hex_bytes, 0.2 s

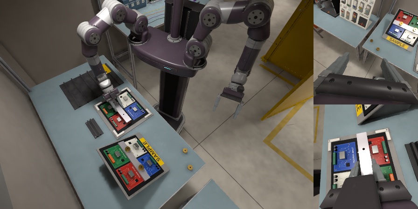R -235 923 603, 40 78 -49, -77 0 -64, 35. L 357 734 455, -31 68 -66, -89 4 46, 94. Base. Camera 1835, 1 83 56, 100 -1 0

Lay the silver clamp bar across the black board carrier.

7CD7F983F800800800B92800800800800800800000800800800
